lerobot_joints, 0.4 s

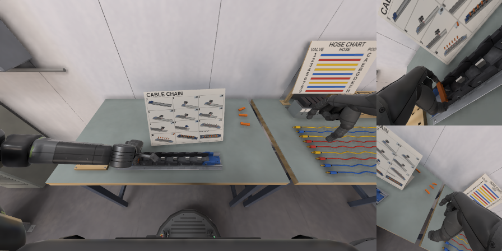R joints 144 100 -113 128 -96 87 -150, 326 -404 337, 0 0 -100, 100 0 0, 50, tips 15 3 124, 15 91 125, 7 44 74, -10 40 66, -22 39 59. L joints 84 54 -121 127 24 -75 89, 380 249 52, -1 24 -97, -100 0 1, 35, tips 13 -12 124, 14 -78 125, 7 -45 63, -10 -43 56, -22 -42 51. Torso joints 395. Base. Head 0 48. Camera 68 -2 626, 67 0 -74, 0 -100 0
{"right_j1.pos": 144.5, "right_j2.pos": 99.6, "right_j3.pos": -113.1, "right_j4.pos": 128.5, "right_j5.pos": -96.0, "right_j6.pos": 87.2, "right_j7.pos": -150.5, "right_grip.pos": 52, "right_thumb_x.pos": 14.9, "right_thumb_y.pos": 2.8, "right_thumb_z.pos": 124.4, "right_index_x.pos": 15.3, "right_index_y.pos": 90.8, "right_index_z.pos": 125.5, "right_middle_x.pos": 6.6, "right_middle_y.pos": 44.0, "right_middle_z.pos": 74.1, "right_ring_x.pos": -9.7, "right_ring_y.pos": 40.2, "right_ring_z.pos": 65.7, "right_little_x.pos": -21.5, "right_little_y.pos": 39.3, "right_little_z.pos": 59.5, "left_j1.pos": 83.7, "left_j2.pos": 54.4, "left_j3.pos": -120.8, "left_j4.pos": 127.0, "left_j5.pos": 23.6, "left_j6.pos": -75.1, "left_j7.pos": 89.3, "left_grip.pos": 36, "left_thumb_x.pos": 13.2, "left_thumb_y.pos": -11.8, "left_thumb_z.pos": 124.5, "left_index_x.pos": 13.7, "left_index_y.pos": -78.3, "left_index_z.pos": 125.3, "left_middle_x.pos": 6.5, "left_middle_y.pos": -45.0, "left_middle_z.pos": 62.7, "left_ring_x.pos": -10.3, "left_ring_y.pos": -42.9, "left_ring_z.pos": 56.1, "left_little_x.pos": -22.0, "left_little_y.pos": -41.7, "left_little_z.pos": 51.0, "t1.pos": 395.2, "forward.pos": 0.0, "left.pos": 0.0, "turn_left.pos": 0.0, "pan.pos": 0.0, "tilt.pos": 48.0}

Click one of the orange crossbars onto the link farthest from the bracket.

{"right_j1.pos": 144.5, "right_j2.pos": 99.6, "right_j3.pos": -113.1, "right_j4.pos": 128.5, "right_j5.pos": -96.0, "right_j6.pos": 87.2, "right_j7.pos": -150.5, "right_grip.pos": 52, "right_thumb_x.pos": 15.0, "right_thumb_y.pos": 2.9, "right_thumb_z.pos": 124.4, "right_index_x.pos": 15.3, "right_index_y.pos": 91.3, "right_index_z.pos": 125.4, "right_middle_x.pos": 6.6, "right_middle_y.pos": 44.0, "right_middle_z.pos": 74.2, "right_ring_x.pos": -9.8, "right_ring_y.pos": 39.5, "right_ring_z.pos": 65.1, "right_little_x.pos": -21.4, "right_little_y.pos": 38.9, "right_little_z.pos": 59.8, "left_j1.pos": 83.8, "left_j2.pos": 54.5, "left_j3.pos": -120.6, "left_j4.pos": 127.2, "left_j5.pos": 23.8, "left_j6.pos": -75.2, "left_j7.pos": 89.2, "left_grip.pos": 39, "left_thumb_x.pos": 13.1, "left_thumb_y.pos": -9.0, "left_thumb_z.pos": 124.4, "left_index_x.pos": 13.9, "left_index_y.pos": -79.8, "left_index_z.pos": 125.5, "left_middle_x.pos": 6.5, "left_middle_y.pos": -44.8, "left_middle_z.pos": 63.2, "left_ring_x.pos": -10.5, "left_ring_y.pos": -43.2, "left_ring_z.pos": 56.0, "left_little_x.pos": -21.5, "left_little_y.pos": -41.7, "left_little_z.pos": 50.9, "t1.pos": 395.1, "forward.pos": 0.0, "left.pos": 0.0, "turn_left.pos": 0.0, "pan.pos": 0.0, "tilt.pos": 47.9}
